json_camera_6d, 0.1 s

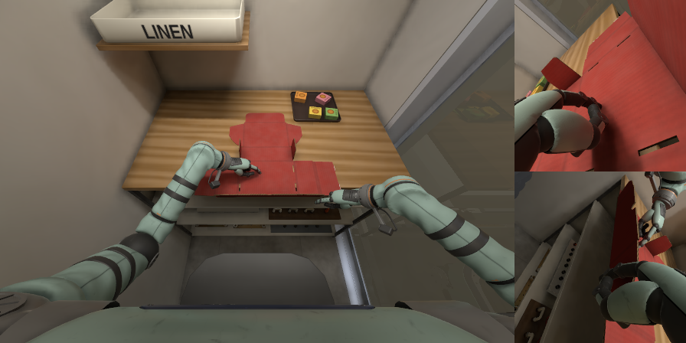R 250 108 580, 6 40 92, -94 -29 19, 0, tips 27 66 79, 24 92 102, 5 34 53. L -43 15 666, 14 50 86, -92 38 -8, 0, tips 28 -66 79, 24 -92 102, 4 -34 54. Base. Head 0 52. Camera 1389, 0 -54 -84
{"right": {"position": [0.250, 0.108, 0.580], "rotation": [-0.340, 0.870, -0.357, -0.939, -0.289, 0.187], "gripper": 0.000, "thumb": [0.027, 0.066, 0.079], "index": [0.024, 0.092, 0.102], "middle": [0.005, 0.034, 0.053]}, "left": {"position": [-0.043, 0.015, 0.666], "rotation": [0.368, 0.778, -0.509, -0.920, 0.384, -0.078], "gripper": 0.000, "thumb": [0.028, -0.066, 0.079], "index": [0.024, -0.092, 0.102], "middle": [0.004, -0.034, 0.054]}, "base": [0.000, 0.000, 0.000], "head": [0.000, 0.908]}

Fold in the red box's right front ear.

{"right": {"position": [0.250, 0.108, 0.581], "rotation": [-0.340, 0.870, -0.358, -0.939, -0.290, 0.188], "gripper": 0.000, "thumb": [0.028, 0.066, 0.080], "index": [0.024, 0.091, 0.102], "middle": [0.005, 0.034, 0.053]}, "left": {"position": [-0.045, 0.022, 0.673], "rotation": [0.363, 0.783, -0.505, -0.927, 0.358, -0.111], "gripper": 0.000, "thumb": [0.028, -0.066, 0.080], "index": [0.023, -0.073, 0.106], "middle": [0.004, -0.034, 0.054]}, "base": [0.000, 0.000, 0.000], "head": [0.001, 0.908]}
